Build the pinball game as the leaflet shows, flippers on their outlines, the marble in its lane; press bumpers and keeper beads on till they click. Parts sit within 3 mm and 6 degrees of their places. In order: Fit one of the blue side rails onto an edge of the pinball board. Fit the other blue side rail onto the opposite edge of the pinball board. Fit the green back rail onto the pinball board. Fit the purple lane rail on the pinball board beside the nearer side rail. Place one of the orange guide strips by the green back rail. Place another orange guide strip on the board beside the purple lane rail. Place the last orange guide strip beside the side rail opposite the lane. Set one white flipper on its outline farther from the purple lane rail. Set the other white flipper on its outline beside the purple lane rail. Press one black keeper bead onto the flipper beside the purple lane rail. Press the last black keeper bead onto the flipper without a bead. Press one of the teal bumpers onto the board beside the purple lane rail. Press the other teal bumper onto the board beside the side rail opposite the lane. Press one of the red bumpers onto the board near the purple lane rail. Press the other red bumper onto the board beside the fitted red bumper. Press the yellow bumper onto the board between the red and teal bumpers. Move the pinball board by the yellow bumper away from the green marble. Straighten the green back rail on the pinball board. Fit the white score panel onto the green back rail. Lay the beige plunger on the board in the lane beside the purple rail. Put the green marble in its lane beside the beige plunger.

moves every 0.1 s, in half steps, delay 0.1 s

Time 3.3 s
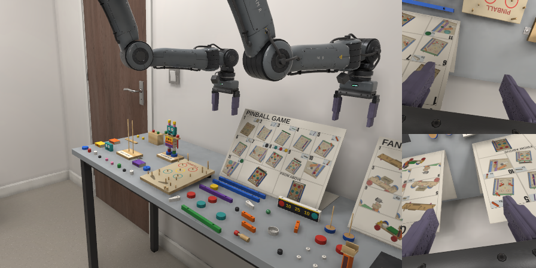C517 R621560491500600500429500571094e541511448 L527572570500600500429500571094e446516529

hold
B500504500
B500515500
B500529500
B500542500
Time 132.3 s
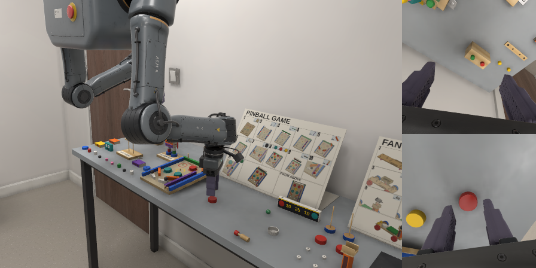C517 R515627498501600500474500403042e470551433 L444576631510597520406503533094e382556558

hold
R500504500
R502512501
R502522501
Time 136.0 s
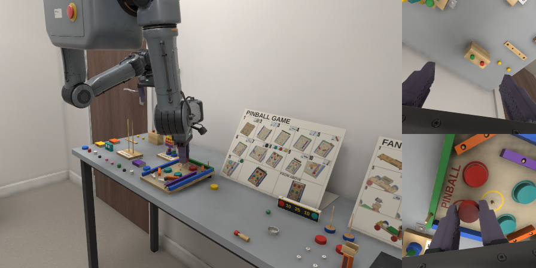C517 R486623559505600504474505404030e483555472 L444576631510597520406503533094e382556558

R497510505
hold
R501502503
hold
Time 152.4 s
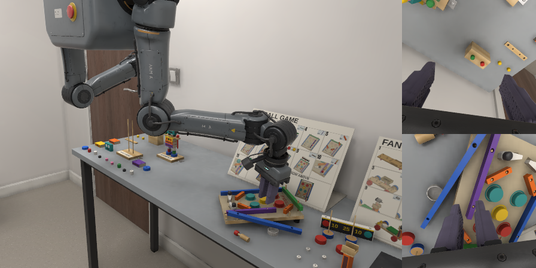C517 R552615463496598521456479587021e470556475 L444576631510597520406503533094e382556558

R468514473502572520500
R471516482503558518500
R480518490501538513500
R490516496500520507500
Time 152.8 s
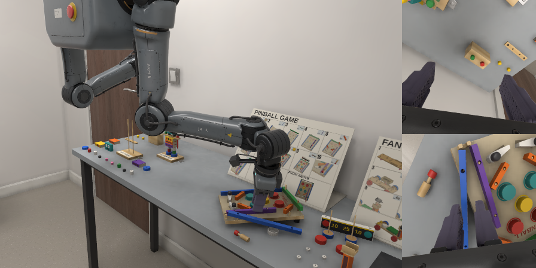C517 R544618457494596527513474596021e469556475 L444576631510597520406503533094e382556558

R494512501500510504500
R497506501499504502500
R498502499500502500500
hold
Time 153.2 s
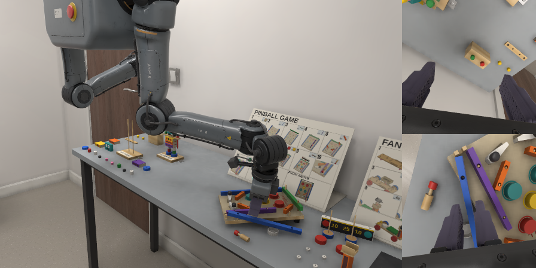C517 R543620457493596528524475594021e470555476 L444576631510597520406503533094e382556558

hold
R503512502
R507524504
R505530508503500499500
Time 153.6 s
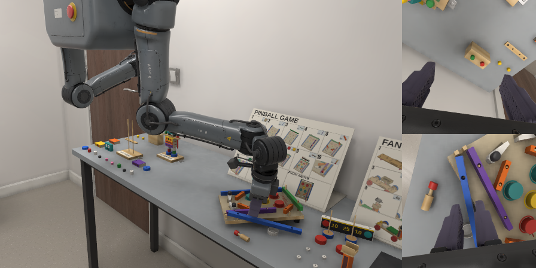C517 R543621457493596528524475594021e470555477 L444576631510597520406503533094e382556558

R500530507
R498524506
R500514504
R499506502
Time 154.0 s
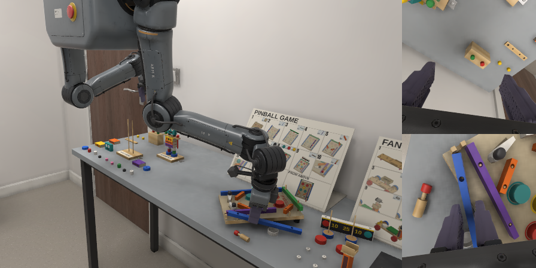C517 R544628458493595529524473593021e474554482 L444576631510597520406503533094e382556558

R500502500
hold
R500500500500500500479
hold
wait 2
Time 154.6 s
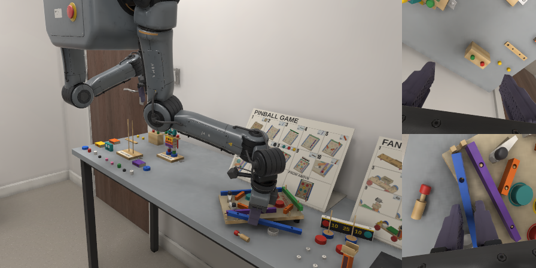C517 R543629459493595529524473593021e474554483 L444576631510597520406503533094e382556558

hold
hold
hold
hold
R500494500494498501500
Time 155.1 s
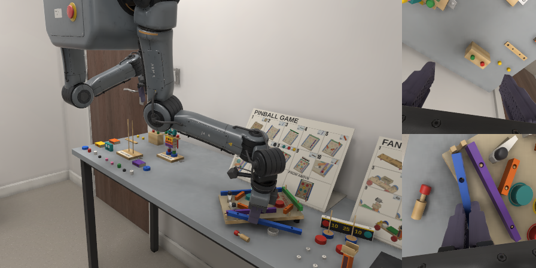C517 R543629459493595529524473593009e474554482 L444576631510597520406503533094e382556558

R500490500490498501500
R500486500483498504500
R502484501478496505500
R500484500473492502500
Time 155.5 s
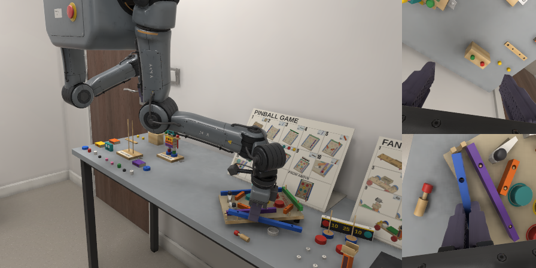C517 R544627459492597521523481595009e471555477 L444576631510597520406503533094e382556558

R500486504473488495500
R498490511478480486500
R499492513486476481500e464496501
R498496511493476481500
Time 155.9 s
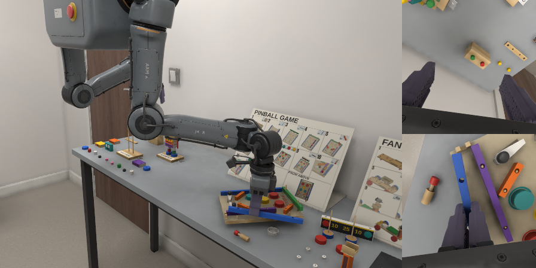C517 R544623459495600501513500599009e463556464 L444576631510597520406503533094e382556558

R500498507497480486500
R501500503497490493500e477496509
Re481498488
R499500497e484498485
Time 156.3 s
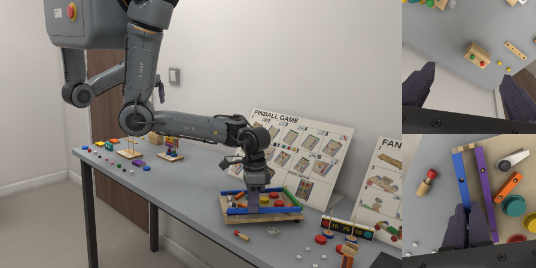C517 R543623462505600497500503600009e457555469 L444575631510597520406503533094e382556558

Re480498483
Re482498487
R501500503501498498500e488498497
R500500504501494498500e488498497
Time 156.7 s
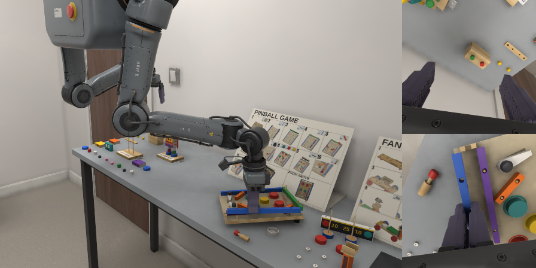C517 R543623461505600496500504600009e454554465 L444576631510597520406503533094e382556558

R497502501501492498500
hold
hold
R502500501
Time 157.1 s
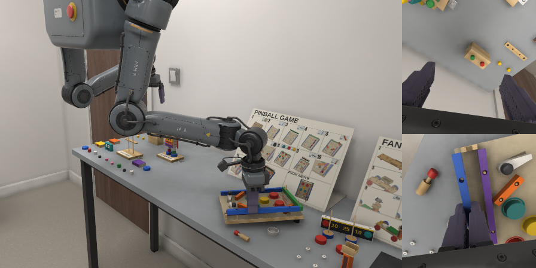C517 R543623462506600497496503600009e452554466 L444576631510597520406503533094e382556558

hold
hold
R503502499
R503506499
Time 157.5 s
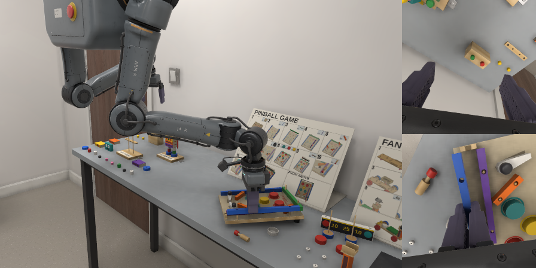C517 R543623462506600497495503600009e452554466 L444576631510597520406503533094e382556558

hold
hold
hold
hold
Re497500486
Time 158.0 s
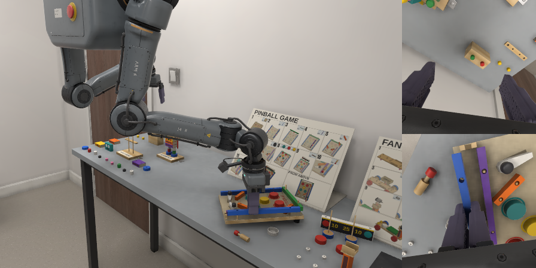C517 R544624462506600497495503600009e453554466 L444576631510597520406503533094e382556558

Re496500481
Re494500480
Re492498476
R501500503498498499500
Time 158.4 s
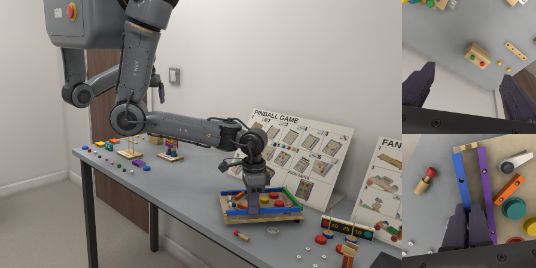C517 R544624462506600497496503600009e452554466 L444576631510597520406503533094e382556558

R497500498498496499500
R501500506501496498500
hold
hold
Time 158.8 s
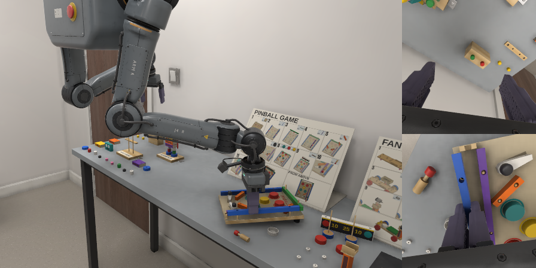C517 R544624462507600497493504600009e451554462 L444575631510597520406503533094e382556558

hold
hold
R499500502
hold
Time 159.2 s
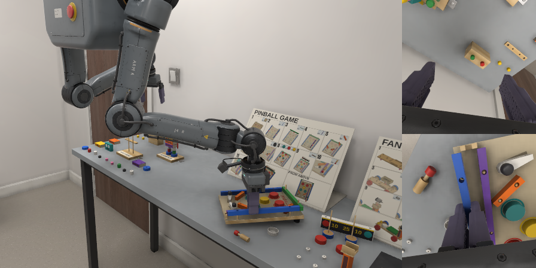C517 R544624462507600497493504600009e451554462 L444576631510597520406503533094e382556558

hold
R500504500
R502508501
R502510501
R500510500
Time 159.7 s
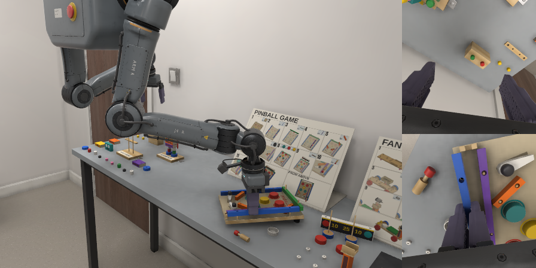C517 R544625462507600497493504600009e451554462 L444576631510597520406503533094e382556558

R500510500
R501510498
R501508498
R500504500
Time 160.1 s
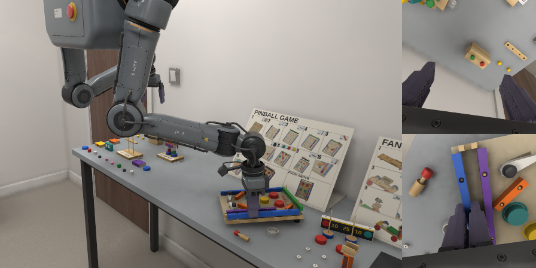C517 R544627462507600496493504600009e452554463 L444576631510597520406503533094e382556558

hold
hold
R500500500500500500510
R500500500500500500506
hold
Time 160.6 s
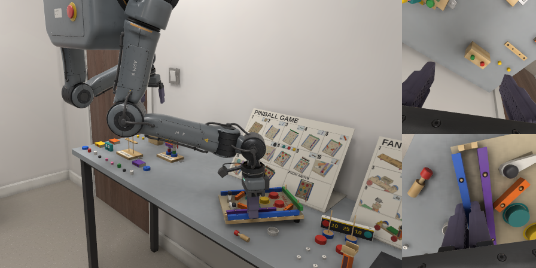C517 R544628462507600497493504600009e452554463 L444576631510597520406503533094e382556558

hold
R500498500
R497482501
R498466503500494500500
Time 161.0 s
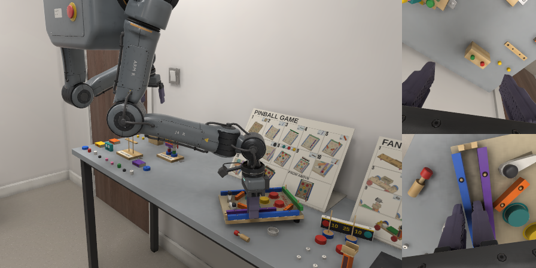C517 R544627462507600497493504600015e452554463 L444576631510597520406503533094e382556558

R506468513499466502500
R515476526496436502524
R517484532493418503500
R516490534493412503500
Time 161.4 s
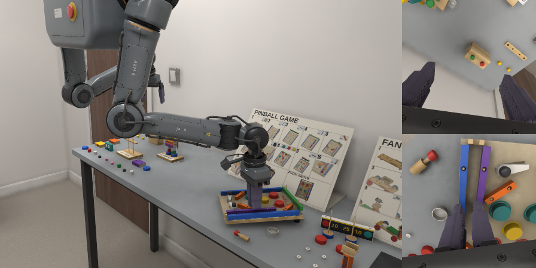C517 R546621466507600497460506592015e452554460 L444576631510597520406503533094e382556558

R517494532493412503500
R518496535494412501500
R518496535494412501500
R518498535493412503500
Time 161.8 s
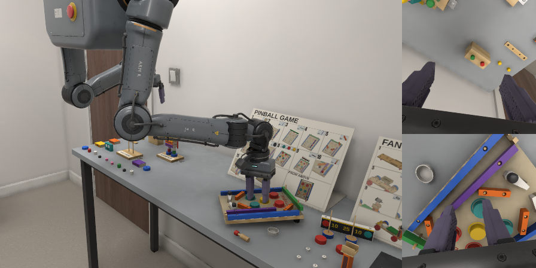C517 R549619474508600496411509545039e457555456 L444576631510597520406503533094e382556558

R519500533493412503500
R519500533495414504500
R519502533495416504500
R517504532494418501500
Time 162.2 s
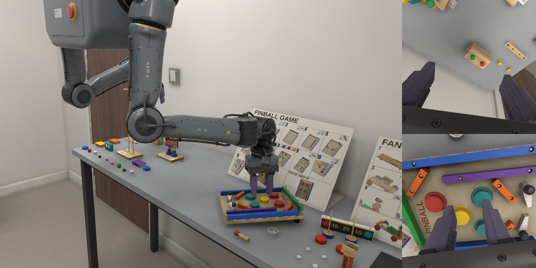C517 R554619482507600497403507478039e465556455 L444576631510597520406503533094e382556558

R516506527494428501500
R512508522496442502500
R508508517499462502500
R505506508499480502500
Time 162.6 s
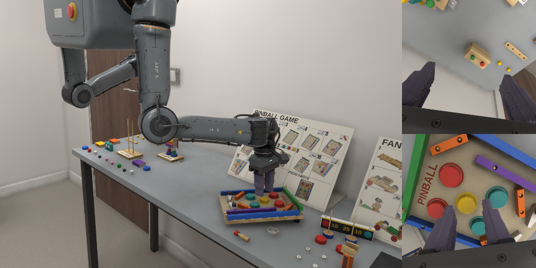C517 R557621487508600497426504433039e474556454 L444576631510597520406503533094e382556558

R501504503499490502500
R501502503500496500500
R502502501
R500500500500500500500
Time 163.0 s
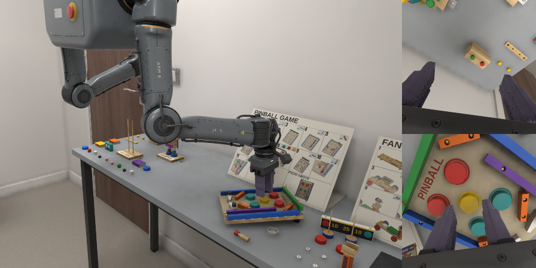C517 R557622488508600497431503428039e476555453 L444576631510597520406503533094e382556558

R500500500
hold
R500502500
R500510500
R500518500501500498500
R501524498
